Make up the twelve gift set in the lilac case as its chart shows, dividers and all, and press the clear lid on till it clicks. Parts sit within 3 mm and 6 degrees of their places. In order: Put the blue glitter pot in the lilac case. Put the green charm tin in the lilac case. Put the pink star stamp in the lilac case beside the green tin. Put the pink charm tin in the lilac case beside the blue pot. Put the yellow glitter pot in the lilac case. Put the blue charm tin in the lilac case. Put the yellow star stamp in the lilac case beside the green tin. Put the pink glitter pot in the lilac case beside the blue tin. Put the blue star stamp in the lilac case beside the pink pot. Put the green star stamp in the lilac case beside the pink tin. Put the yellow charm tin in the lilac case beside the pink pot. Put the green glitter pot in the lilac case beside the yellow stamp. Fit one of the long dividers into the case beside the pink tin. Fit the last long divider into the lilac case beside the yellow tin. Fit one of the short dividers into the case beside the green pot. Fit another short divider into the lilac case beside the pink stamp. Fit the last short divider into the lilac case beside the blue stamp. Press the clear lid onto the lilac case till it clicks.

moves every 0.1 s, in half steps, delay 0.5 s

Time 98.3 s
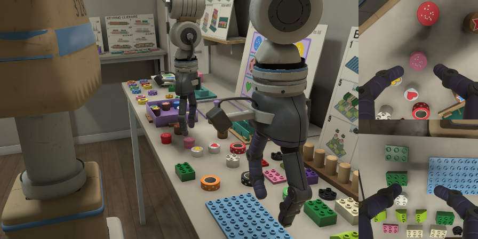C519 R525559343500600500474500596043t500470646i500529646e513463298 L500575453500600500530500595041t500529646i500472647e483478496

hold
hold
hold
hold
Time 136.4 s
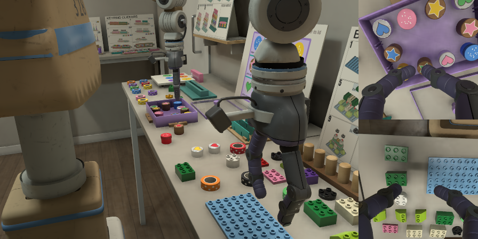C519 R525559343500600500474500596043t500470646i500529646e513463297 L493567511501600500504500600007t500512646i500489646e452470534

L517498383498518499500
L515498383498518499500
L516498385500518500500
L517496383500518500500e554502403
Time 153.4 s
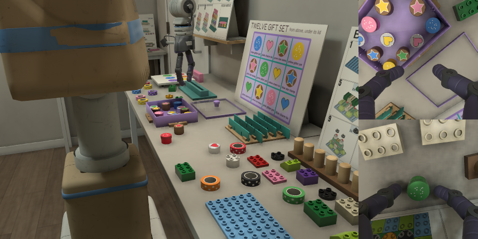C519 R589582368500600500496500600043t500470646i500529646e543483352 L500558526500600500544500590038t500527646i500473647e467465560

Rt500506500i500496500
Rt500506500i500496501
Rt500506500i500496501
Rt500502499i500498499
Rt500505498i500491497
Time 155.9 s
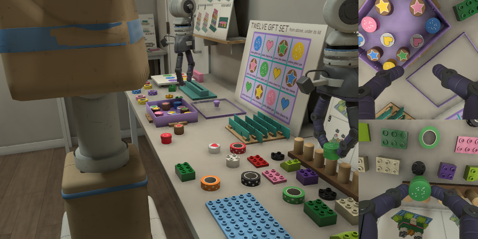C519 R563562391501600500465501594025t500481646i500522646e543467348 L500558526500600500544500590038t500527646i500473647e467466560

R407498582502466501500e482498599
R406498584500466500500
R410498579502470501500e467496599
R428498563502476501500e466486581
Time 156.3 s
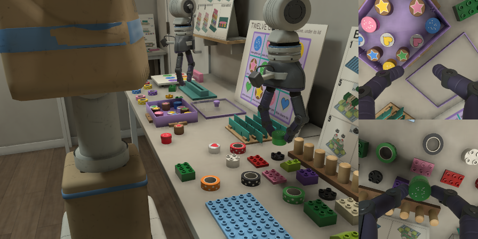C519 R542562411501600499442501581025t500481646i500522646e544469366 L500558526500600500544500590038t500527646i500473647e467465560

R450498542502482501500e472488555
R474498521
hold
hold
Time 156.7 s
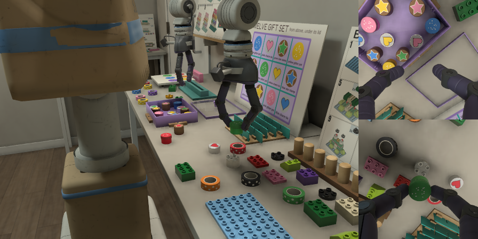C519 R525562427501600499426501567025t500481646i500522646e540468382 L500558526500600500544500590038t500527646i500473647e467466560

hold
hold
hold
hold
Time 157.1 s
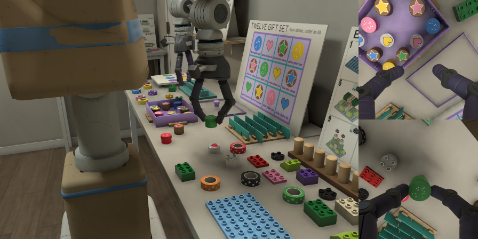C519 R514562437500600500418500557025t500481646i500522646e535466395 L500558526500600500544500590038t500527646i500473647e467465560

R500496496
hold
hold
hold
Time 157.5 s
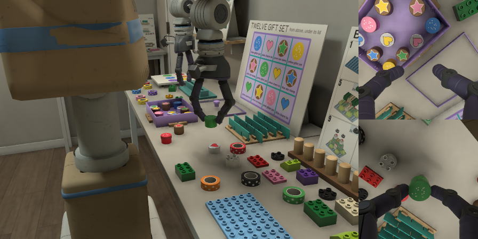C519 R514562437500600500418500557025t500481646i500522646e535466395 L500558526500600500544500590038t500527646i500473647e467465560

B500502500
B500508500
B499517500
R497498501 B498527500
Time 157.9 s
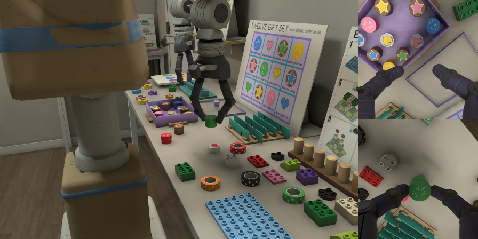C519 R514562437500600500418500557025t500481646i500522646e535466395 L500558526500600500544500590038t500527646i500473647e467465560

B498535500
B498543500
B497551500
B496555500
B496562500
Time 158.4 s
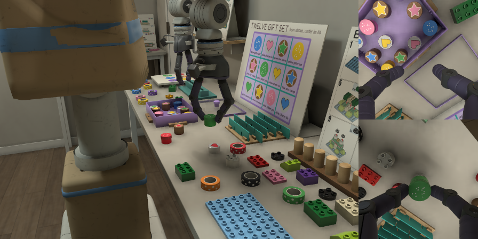C519 R514562440500600501418500557025t500481646i500522646e534466398 L499558528500600500544500590038t500527646i500473647e466465563

B496565500
B496566500
B496567500
B496566500
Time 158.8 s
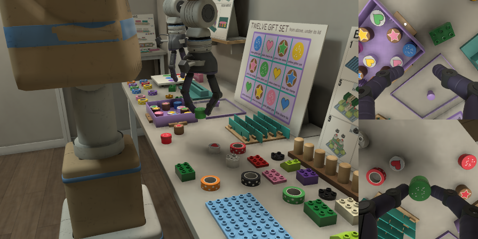C519 R508562456500600500418500557025t500481646i500522646e529466414 L494558545500600500544500590038t500527646i500473647e460465579

B496562500
B497559499
B497553500
B497547500
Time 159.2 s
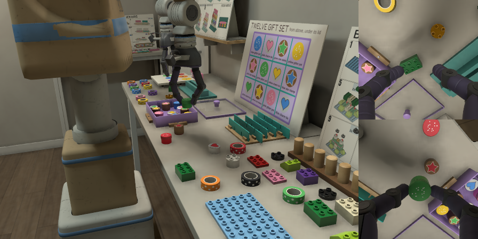C519 R498562484500600500418500557025t500481646i500522646e518466445 L484558573500600500544500590038t500527646i500473647e450465611

B497541500
B498531500
B499522500
B500513500
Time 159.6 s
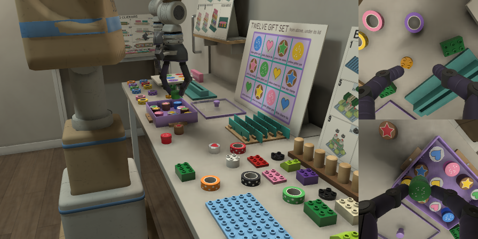C519 R491562506500600500418500557025t500481646i500522646e512466463 L477558595500600500544500590038t500527646i500473647e444465629

hold
hold
hold
hold
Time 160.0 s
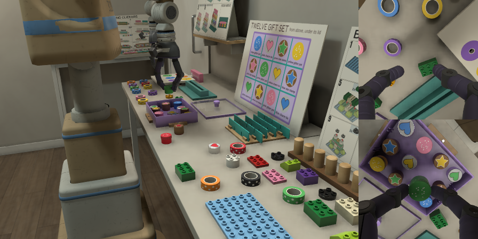C519 R486562522500600500418500557025t500481646i500522646e507466479 L471558611500600500544500590038t500527646i500473647e439465644

hold
hold
hold
hold
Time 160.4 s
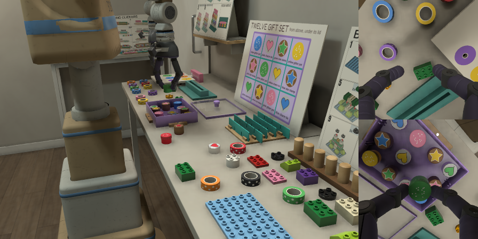C519 R485562524500600500418500557025t500481646i500522646e506466482 L471558613500600500544500590038t500527646i500473647e438465648

R497522497
R497546497
R499554497
R499550497
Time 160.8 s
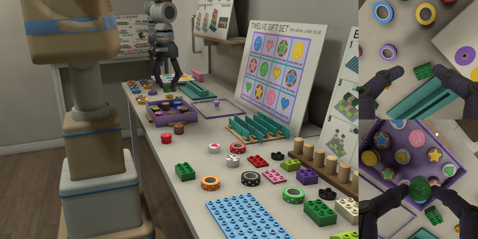C519 R485562525500600500418500557025t500481646i500522646e505466482 L471558614500600500544500590038t500527646i500473647e438465648

R499548497
R497546497
R499538497
R499528497
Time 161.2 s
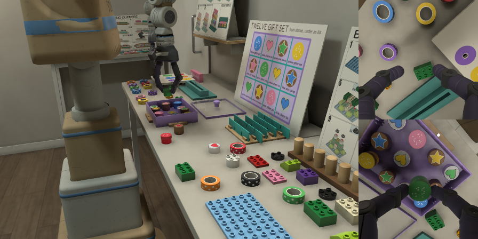C519 R485568524500600500418500557025t500481646i500522646e505472483 L471558613500600500544500590038t500527646i500473647e438465648

R499514497
hold
hold
R497496497500498500500t500508497i500488496
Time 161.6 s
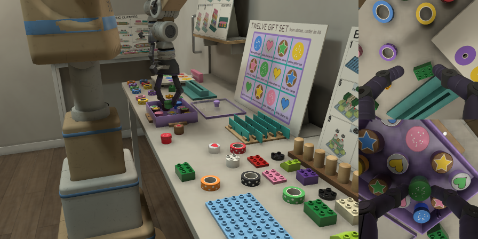C519 R485579524500600500418500557025t500481646i500522646e505479485 L471558613500600500544500590038t500527646i500473647e438465648

Rt500503499i500496499
R499498497t500499500i500501500
Rt500497500i500503500
Rt500495500i500504500
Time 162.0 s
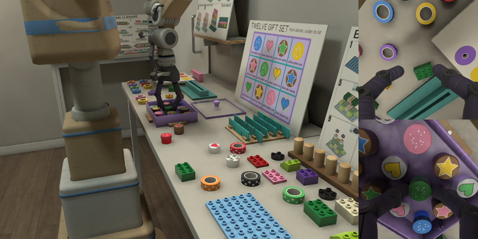C519 R485581524500600500418500557025t500481646i500522646e504481485 L471558613500600500544500590038t500527646i500473647e438465648

hold
Rt500496500i500501500
Rt500497500
R499494497
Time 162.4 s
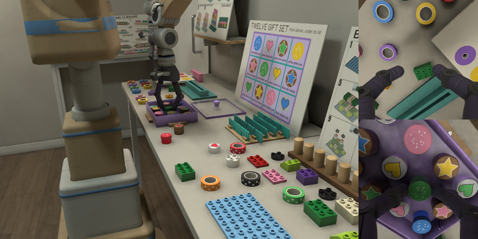C519 R485581524500600500417500556029t500479646i500524646e504481485 L471558613500600500544500590038t500527646i500473647e438465648

R499478497
R499460497
R499450497
R497454497
R497472497
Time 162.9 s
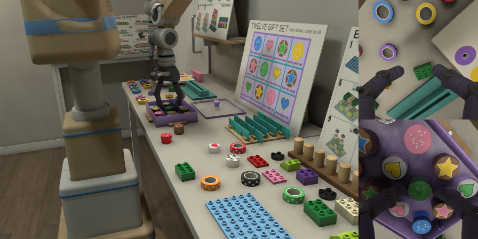C519 R485581524500600500417500556037t500473646i500527646e504481485 L471558613500600500544500590038t500527646i500473647e438465648

R498488499
hold
hold
R507480490500498500500t500506500i500495500e503478493
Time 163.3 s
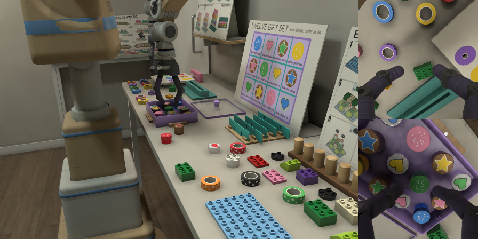C519 R485575524500600500417500556037t500473646i500527646e505476484 L471558613500600500544500590038t500527646i500473647e438465648

R517464481500494500500t500512500i500489500
R532468466500486500500t500512500i500489500
R546482452500478500500i500489500
R567492435500470500500t500505500i500495500
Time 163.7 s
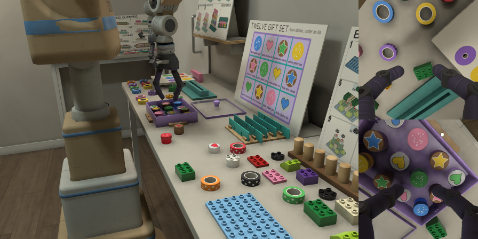C519 R485572524500600500417500556037t500473646i500527646e505474483 L471558613500600500544500590038t500527646i500473647e438465648

R580496423500464500500i500495500
R587498418500462500500t500503499i500496499
R587498418500462500500t500501500i500498500
R590498416500460500500t500504499i500495498
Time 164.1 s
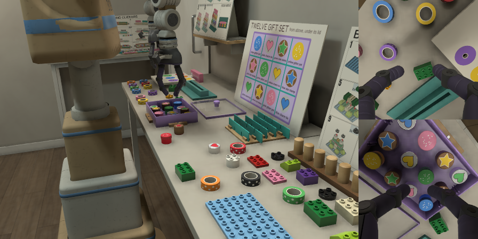C519 R490567520500600500414500551016t500484646i500517646e509468476 L471558613500600500544500590038t500527646i500473647e438465648

R588498416500460500500t500499500i500500501e502482434
R591498415499460497500t500499501i500501501e500490433
R587496418499462497500t500498501e500506439
R587496418501462498500e499520441
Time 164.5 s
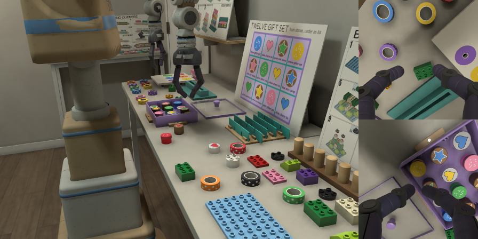C519 R504566507500600500405500531007t500488646i500511646e513466463 L471558613500600500544500590038t500527646i500473647e438465648

R582498420500462500500e498516454
R568500433500468500500e498514473
R546498454499478497500e499512487
R523496477499488497500e501512494
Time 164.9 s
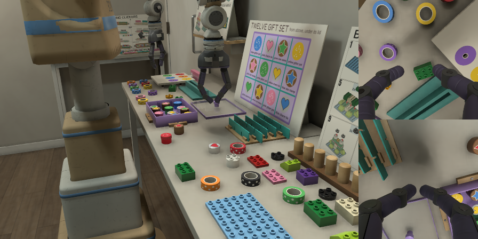C519 R523566490500600500400500503005t500489646i500510646e514463447 L471558613500600500544500590038t500527646i500473647e437466648

hold
hold
hold
hold
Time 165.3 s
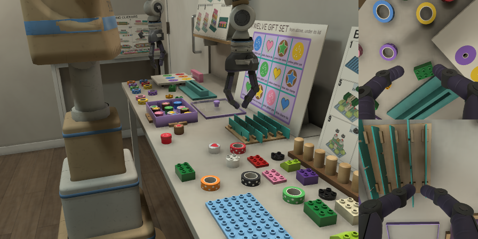C519 R540566474499600501402499478006t500488646i500511647e513466437 L471558613500600500544500590038t500527646i500473647e437466648

hold
hold
R496498500
hold
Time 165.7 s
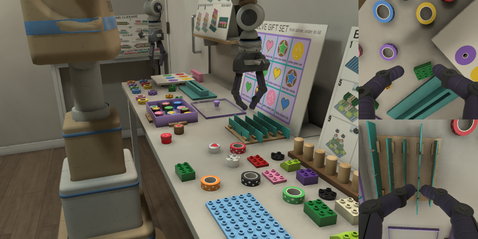C519 R543566471500600500404500473006t500488646i500511647e513467435 L471558613500600500544500590038t500527646i500473647e437466648

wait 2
R498516499
R498536499
R497542501
R496538500
